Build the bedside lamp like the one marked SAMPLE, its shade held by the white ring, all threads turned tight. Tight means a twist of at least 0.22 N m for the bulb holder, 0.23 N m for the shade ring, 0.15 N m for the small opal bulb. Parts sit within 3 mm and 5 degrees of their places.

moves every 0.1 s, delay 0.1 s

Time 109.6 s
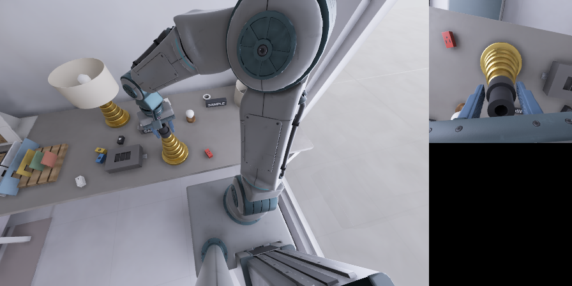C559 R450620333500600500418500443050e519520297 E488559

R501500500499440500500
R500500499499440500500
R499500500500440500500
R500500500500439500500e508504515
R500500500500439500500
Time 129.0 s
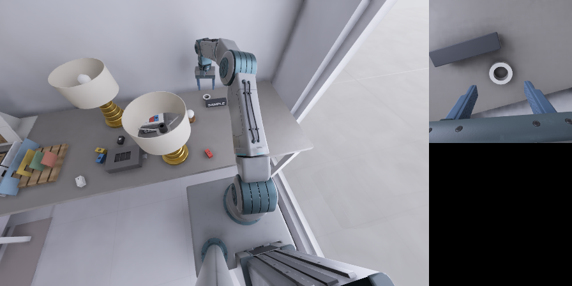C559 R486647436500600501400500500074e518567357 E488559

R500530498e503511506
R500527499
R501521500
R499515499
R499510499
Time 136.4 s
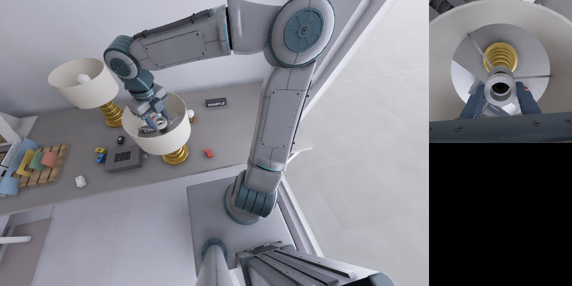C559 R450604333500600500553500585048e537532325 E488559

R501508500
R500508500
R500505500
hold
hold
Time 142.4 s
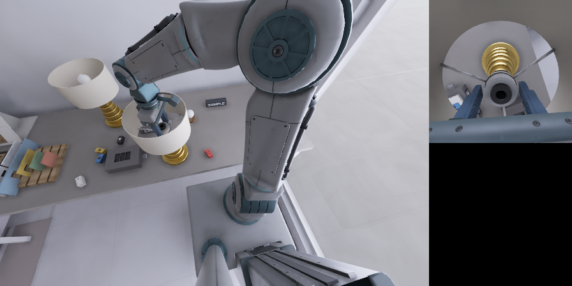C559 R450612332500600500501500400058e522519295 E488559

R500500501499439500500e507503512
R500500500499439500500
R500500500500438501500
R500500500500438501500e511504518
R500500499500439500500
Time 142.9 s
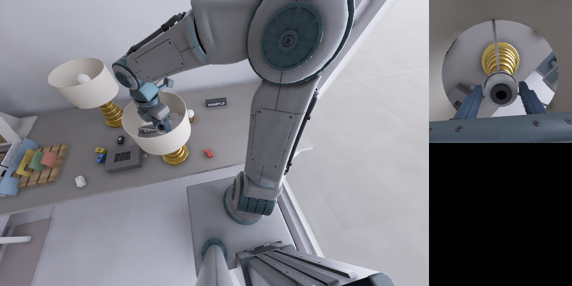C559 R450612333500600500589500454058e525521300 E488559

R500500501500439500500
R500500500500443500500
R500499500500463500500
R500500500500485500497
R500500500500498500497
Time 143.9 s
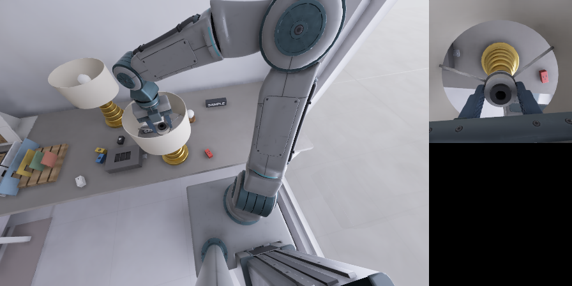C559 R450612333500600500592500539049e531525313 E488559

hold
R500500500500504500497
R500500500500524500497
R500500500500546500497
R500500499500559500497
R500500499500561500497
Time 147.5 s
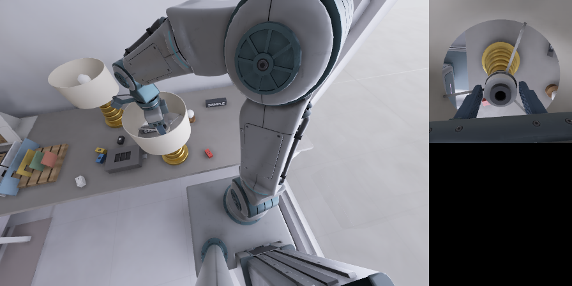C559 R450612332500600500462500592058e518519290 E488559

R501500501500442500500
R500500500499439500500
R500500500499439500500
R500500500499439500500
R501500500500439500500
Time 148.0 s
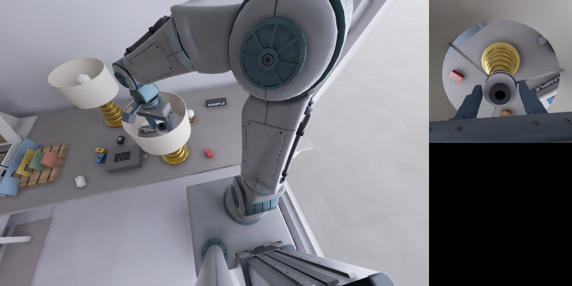C559 R450612333500600500401500515058e520519291 E488559

R500500500500439500500
R500500500500439500500
R500499500499439500500
R500500500499438500500e504501507
R500500500499438500500
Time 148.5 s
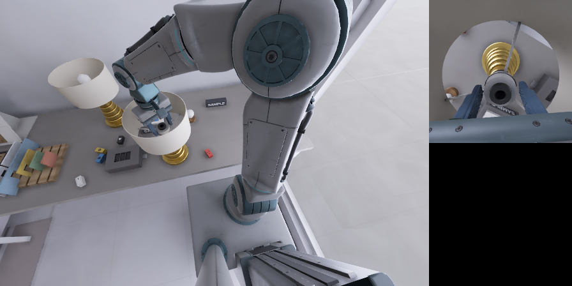C559 R450612333500600500440500420058e520519293 E488559

R501500500500439500500
R500499500500439501500
R500500500500439501500
R500500500500439500500e507502512
R500500500500439500500
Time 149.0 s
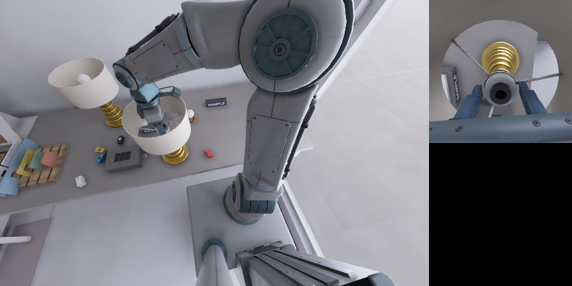C559 R450612332500600500552500415058e523520297 E488559

R500500500500439500500
R500500500500439500500
R500500500500439500500
R500500501500439500500
R501500500500443500500e515512531
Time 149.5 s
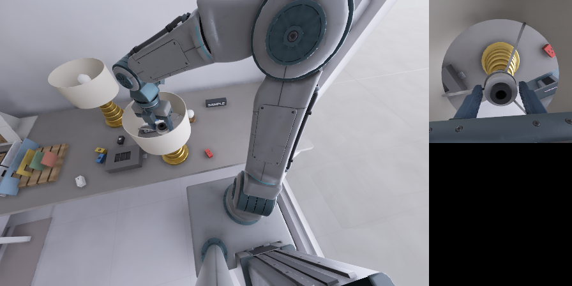C559 R450612333500600500600500506058e528522306 E488559

R500500500500463500500
R500500500500485500497
R500499500500497500497
R500499499500500500497
hold
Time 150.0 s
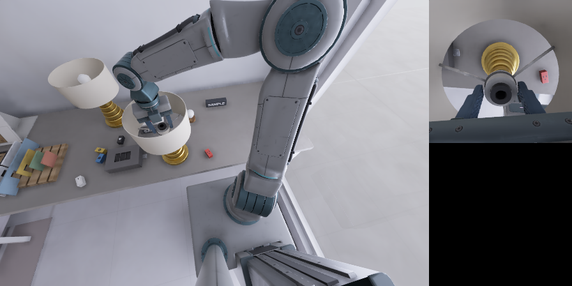C559 R450612333500600500592500539052e531525313 E488559

R500501500499501500497
hold
R500500500500500500497
R500500500
R500500500500504500497
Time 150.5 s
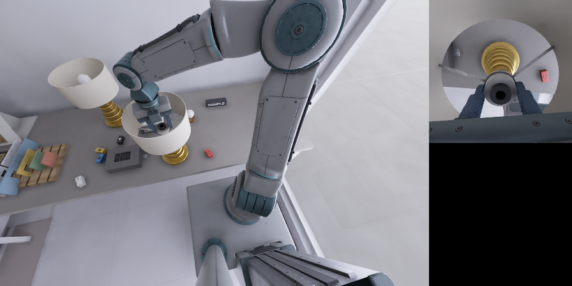C559 R450612332500600500592500539049e531525313 E488559

R500500500500524500497
R500500500500546500497
R500500500501558500497
R500500500500561499497
R500500500500561499497
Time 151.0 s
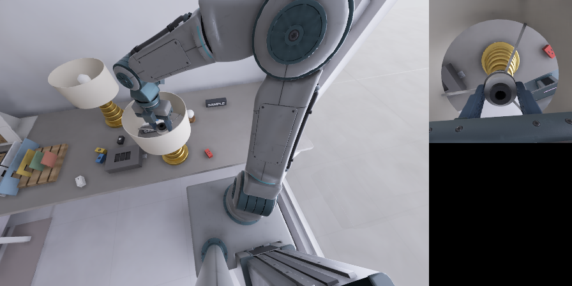C559 R450612333500600500597500476049e527522304 E488559

R500500500500561500500
R500500500501561500497
R500500500501562499497
R500500500500562499497
R500500500500561500497
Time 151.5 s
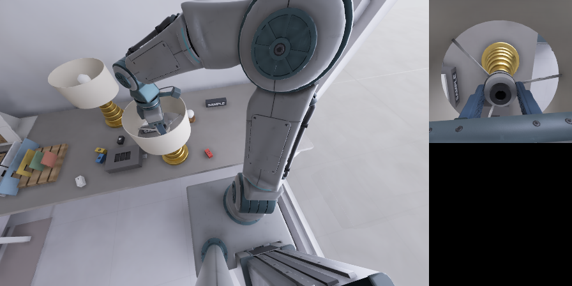C559 R450612332500600500513500401049e522519295 E488559

R500500500500561500497
R500500500500561500497
R500500500500561500497
R500500500500561500497
R500500500500562499497
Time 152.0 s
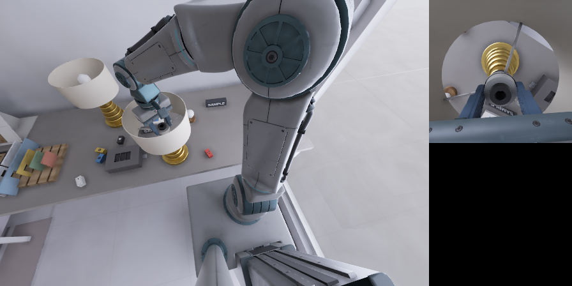C559 R450612332499600500425499433048e521519292 E488559

R500500500500562499497
R500500500501561499500
R500500500501561499500
R500500500501561500500
R500500500500561500497
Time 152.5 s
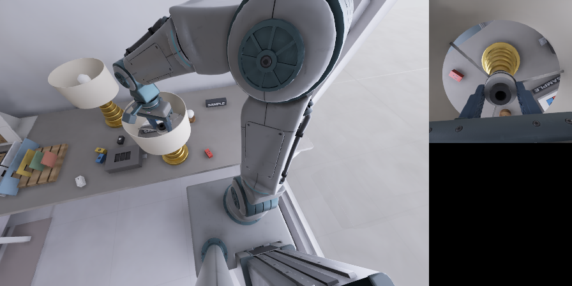C559 R450612332500600500406500535048e519519291 E488559

R500500500500561499497
R500500500500558499497
R500500500501538500497
R500500500500515500497
R500500500500502500497
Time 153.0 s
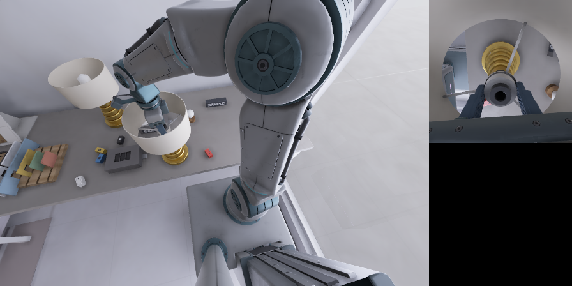C559 R450613332500600500467500594048e518519290 E488559

R500500500500500500497
R500500500500500500497
R500500500500500500510
hold
hold
hold
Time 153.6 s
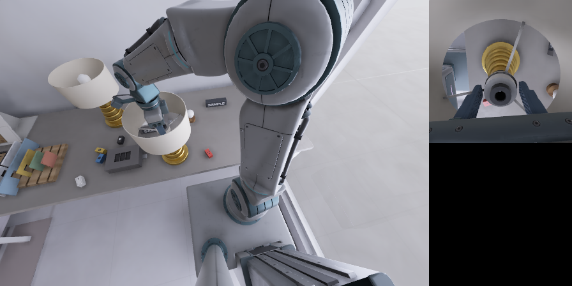C559 R450613332500600500467500594058e518519290 E488559

R501500500500496500500
R501500500500476500500
R500500500500454500500e503500504
R500500500500441500500
R500500501499439500500
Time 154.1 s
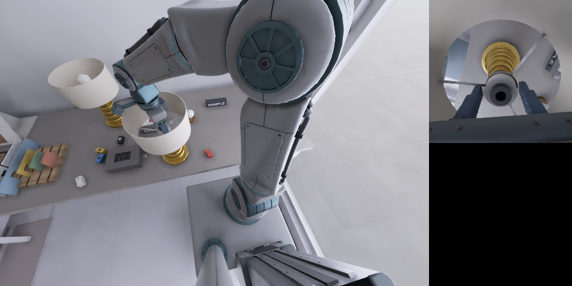C559 R450613332500600500431500572058e519519290 E488559

R500500500499439500500
R500500500500439500500
R501500500500438500500
R501499500499439500500
R500500500499439500500
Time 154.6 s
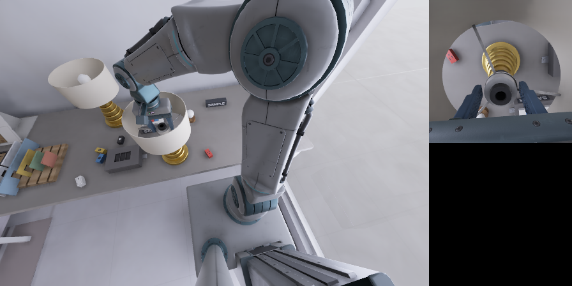C559 R450613333500600500404500472058e520519292 E488559

R500500500500439500500
R500500500500439500500e505501506
R500499500499439500500
R500500501499439500500
R500500500500438500500
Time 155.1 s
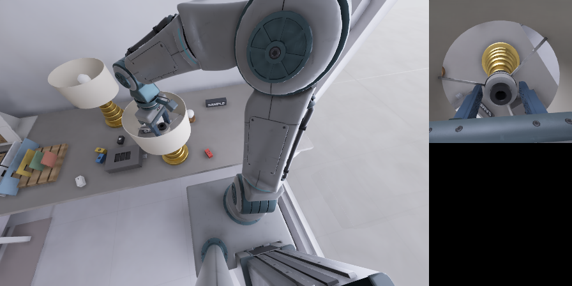C559 R450612333500600500479500402058e521519294 E488559

R500500499500438500500
R501500500500439500500
R500500500499439500500e507502511
R500500500499439500500
R500500501500439501500e511504518
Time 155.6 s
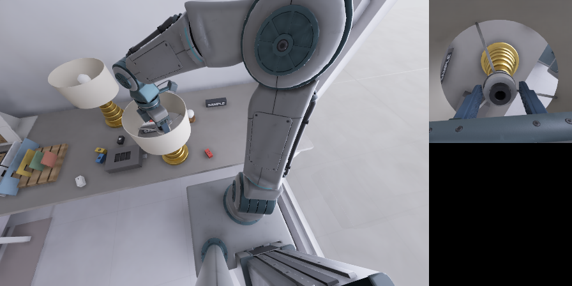C559 R450613332500600500583499445058e524520300 E488559

R500500500500439501500
R500500500500439500500
R500500500500443500500
R500500500500463500500
R501499500500485500497
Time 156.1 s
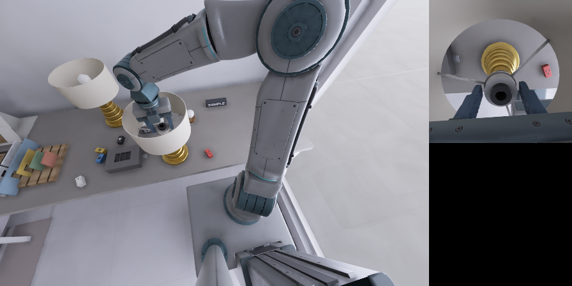C559 R450613332500600500594500533058e529523309 E488559

R500499500500497500497
R500500500500500500497
hold
R500500500500501500497
hold
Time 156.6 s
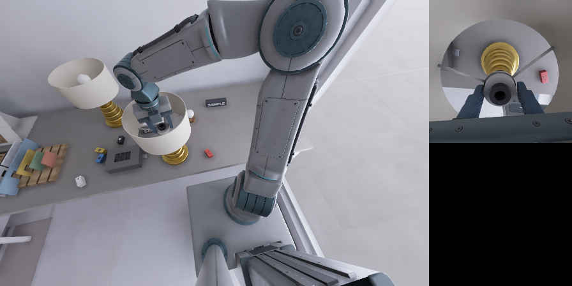C559 R450613333500600500592500539049e530524311 E488559

R500500500500500500497
hold
R500500500500504500497
R500500500500525500497
R500500500500547500497
R500500500500559500497
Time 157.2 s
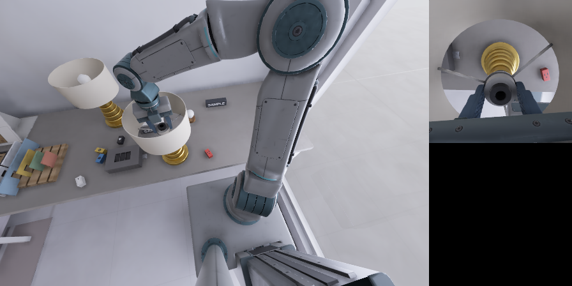C559 R450613332500600500599500517049e528522306 E488559

R500500500500562500497
R500500500500562500497
R500500500501562499497
R500500500500562499497
R500500500500562500500
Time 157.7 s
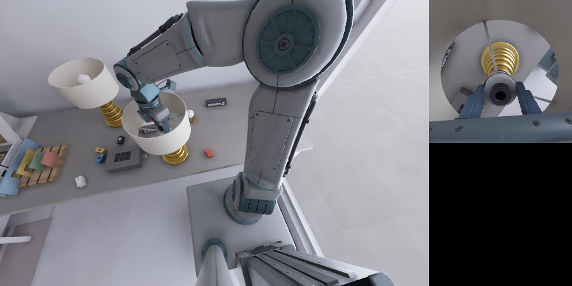C559 R450613333500600500561500421049e523520296 E488559

R500500500500562500500
R500500500500562500497
R500500500500562500497
R500500500500562499497
R500500500500562499497
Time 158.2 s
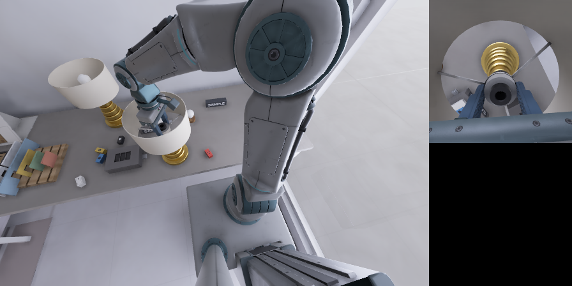C559 R450613332500600500457500410049e521519293 E488559

R500500500501563500500
R500500500501563500497
R500500500501562499500
R500500500500562499497
R500500500500562500500
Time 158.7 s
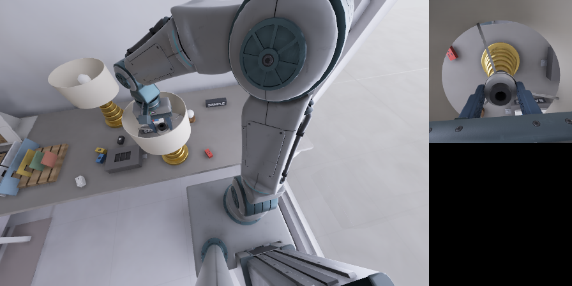C559 R450613332500600500400500497049e519519291 E488559

R500500500501562500497
R500500500501561499497
R501500500500552500500
R501500500500542500500
R501500500500531499500
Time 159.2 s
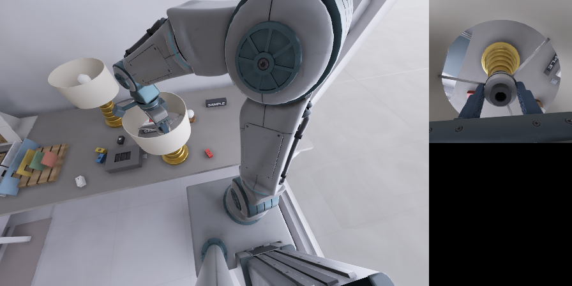C559 R450613332499600500443499582050e519519289 E488559

R500500500500521499500
R500500500500511500500
R501500500500504500497
hold
R501500500500501500497
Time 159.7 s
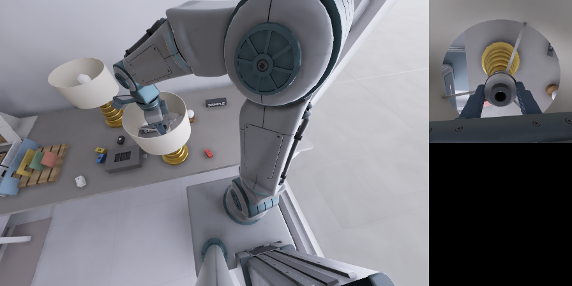C559 R450613332500600500466500594048e518519289 E488559

R501500500500501500497
R501500500500501500497
R501500500500501500497
R501500500500501500497
R501500500500501499497
R501500500500501499497
hold
R501500500500502500500
R501500500500509500500
R501500500500516500500
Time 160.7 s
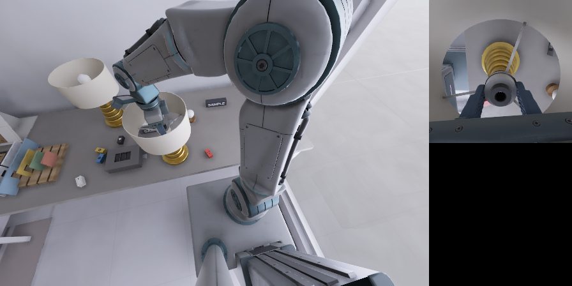C559 R450613332500600500466500594048e518519290 E488559

R501500500500513500500
hold
R500500500
R500500500500502500500
hold
R500500500500502500510
hold
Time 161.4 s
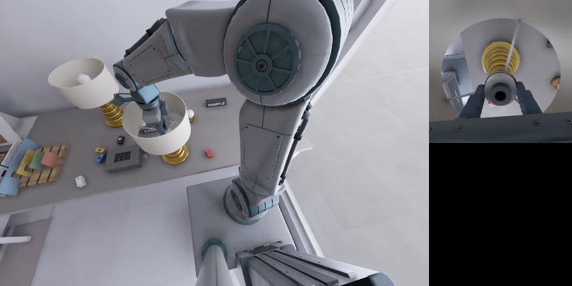C559 R450613333500600500480500598049e518519289 E488559

hold
hold
R500497500
R500486500
R500471500
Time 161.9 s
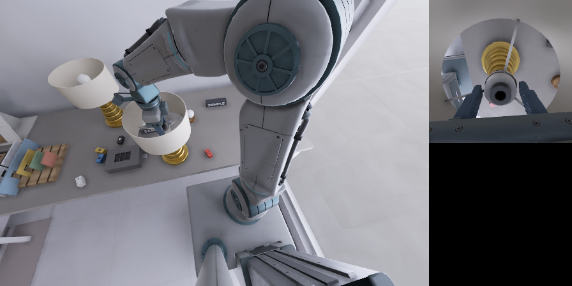C559 R450612332500600500481500598059e518519289 E488559

R500458500
R500451500
R501449501500499500500
R502451503499497500500
R504460511499490500500
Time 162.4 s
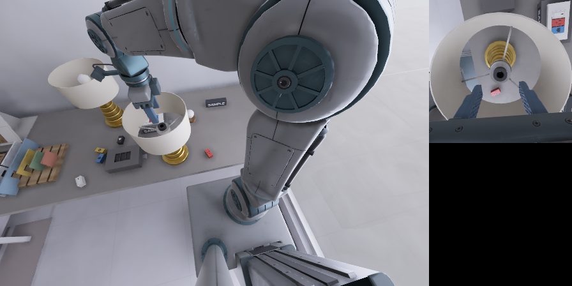C559 R450587333500600500480500598059e522517282 E488559

R507472520500481500500
R511486530500469500500
R515496537500460500500
R516506543499456500500e500504526
R516512544500454500510
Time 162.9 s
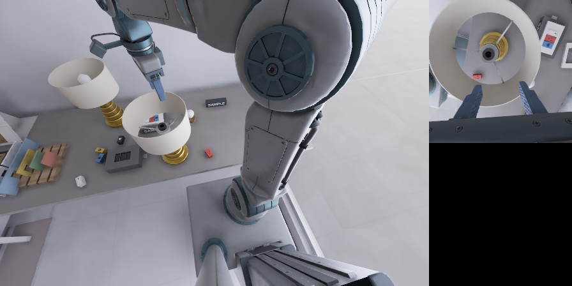C559 R455579346499600500437500578059e521518286 E488559

R515520543500452500500
R513526541500452500500
R511534539500452500500
R510541539500452500500
R509549536500452500500
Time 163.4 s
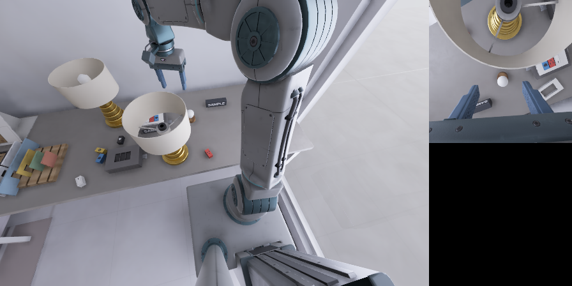C559 R462595370500600500400500496069e521523306 E488559

R507554535500453500500
R506557533500454500500
R504558531500456501500e507525545
R503559525500463501500e507526542
R503556519501471501500
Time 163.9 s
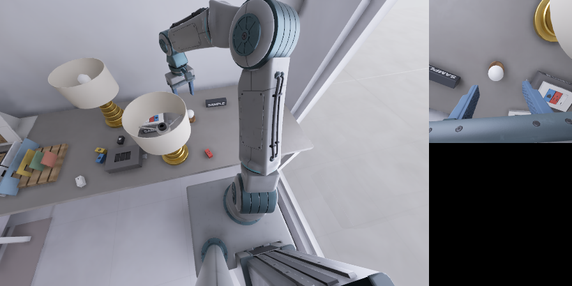C559 R465624386500600499431499428069e523534328 E488559

R502544510501483500500
R501530504501492500500
R500515501
hold
hold
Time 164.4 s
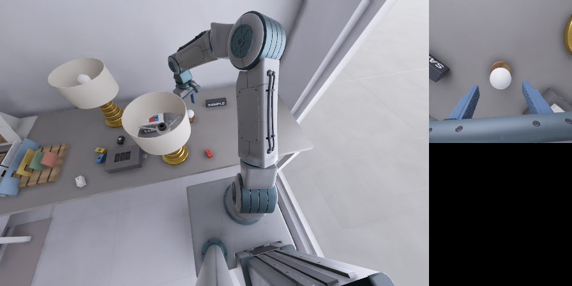C559 R465638389500600500444500417069e523540335 E488559

hold
hold
R498514502
R497528503
R497537502499500500500
R499534500
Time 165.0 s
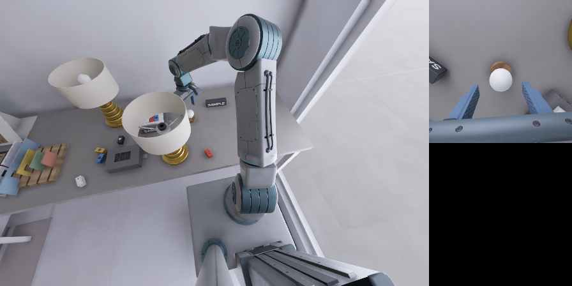C559 R465645390500600500444500417069e521544339 E488559

R500526499
R500517499
hold
R501502500
hold
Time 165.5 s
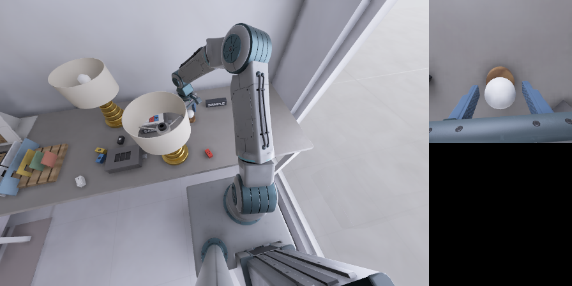C559 R464655390500600500444500417069e520547342 E488559

R500500500500500500497
hold
R500500500500500500497
hold
R500500500500500500497
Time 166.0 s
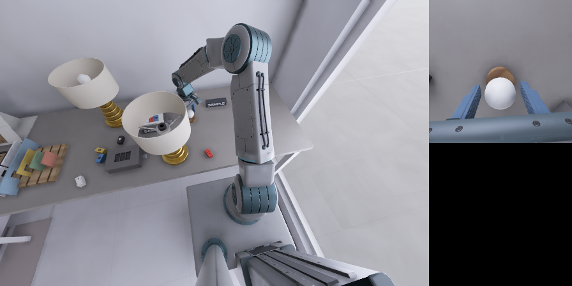C559 R464655390500600500444500417063e520547342 E488559

hold
R500500500500500500497
hold
R500500500500500500497
hold
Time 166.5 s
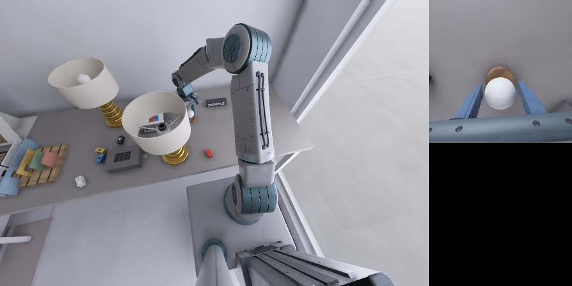C559 R464655390500600500444500417054e520547342 E488559

R500499500500500500497
hold
R500500500500500500497
hold
R500500500500500500497
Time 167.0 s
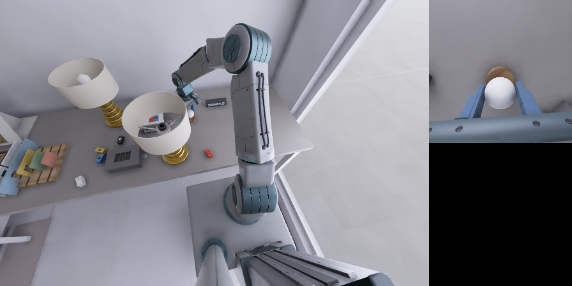C559 R464655390500600500444500417048e520547342 E488559

hold
R500500500500500500497
hold
R500500500500500500497
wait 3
R500490500
R500480500
R500474500
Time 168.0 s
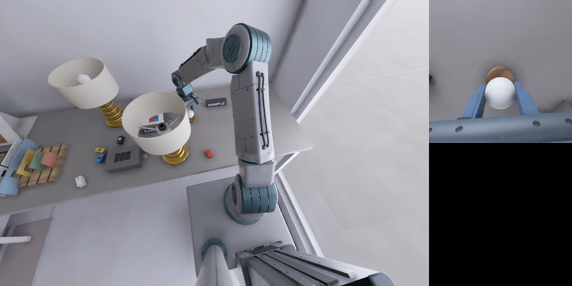C559 R464654389500600499444500417044e520546342 E488559

R501473500e507491491
R500468500500496500500e508490490
R499460498500491500500e508487487
R498450494500479500500e509484483
R496442490500468500500e511484481
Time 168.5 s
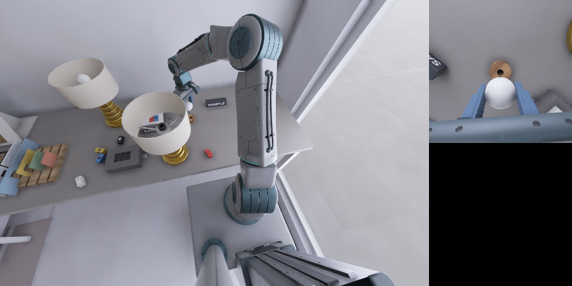C559 R464635389500600500451500413044e524539335 E488559

R496441487500459500500
R496444486500456500500
R495448486499454500500
R495449485499454500500
R495451483499454500500
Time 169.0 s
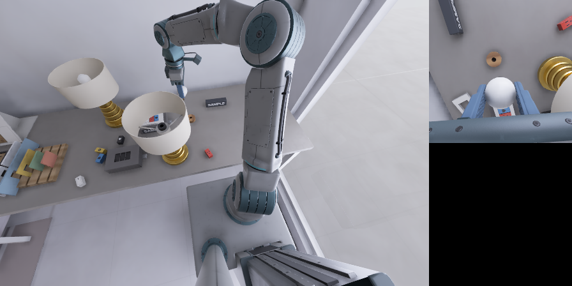C559 R462609383500600500515500401044e528533327 E488559

R495452481500454500500e507494492
R494455480500454500500
R494458479500454500500
R493463475499454500500
R492467471499454500500
